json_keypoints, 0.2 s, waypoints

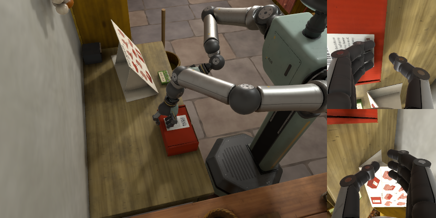R 525 -186 1002, 86 -1 -52, 51 7 85, 15, tips 0 -13 145, 23 20 147, 0 20 146, -23 20 146. L 633 -18 943, 21 -1 -98, 98 -2 21, 28, tips 0 23 145, 23 -21 147, 0 -22 146, -23 -22 147. Base. Camera 806 659 1961, -15 -59 -79, -97 24 1
{"right": {"points": [422.5, -184.0, 1064.1, 516.4, -186.8, 987.5, 534.2, -184.3, 1017.1], "thumb": [0.0, -12.5, 145.0], "index": [23.0, 19.6, 146.6], "middle": [0.0, 19.8, 146.0], "ring": [-23.0, 20.1, 146.3]}, "left": {"points": [608.1, -17.8, 1060.1, 656.8, -19.0, 947.9, 609.8, -17.8, 937.7], "thumb": [0.0, 23.5, 144.9], "index": [23.0, -21.1, 146.8], "middle": [0.0, -22.3, 146.5], "ring": [-23.0, -22.4, 146.5]}, "base": [0.0, 0.0, 0.000]}

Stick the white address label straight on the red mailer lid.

{"right": {"points": [422.7, -183.7, 1064.2, 505.4, -188.1, 968.9, 545.6, -182.5, 1035.4], "thumb": [0.0, -39.0, 145.2], "index": [23.0, 37.8, 146.7], "middle": [0.0, 37.5, 146.8], "ring": [-23.0, 37.4, 146.7]}, "left": {"points": [618.4, 19.6, 1152.6, 678.5, 17.9, 1042.9, 609.4, 19.5, 1027.8], "thumb": [0.0, 34.6, 145.0], "index": [23.0, -33.0, 147.3], "middle": [0.0, -33.6, 146.9], "ring": [-23.0, -32.6, 147.0]}, "base": [-0.5, 0.0, 0.001]}
